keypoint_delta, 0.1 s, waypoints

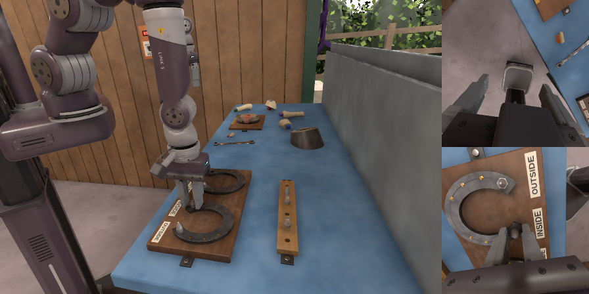R -97 344 468, -1 100 0, -96 -1 27, 26. L -146 152 1068, 0 100 0, 52 0 -85, 94. Base. Camera 390, -3 40 91, 100 8 0

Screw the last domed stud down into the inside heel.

R501500500500499522498499479 L501500500500500500500500500 B501500501
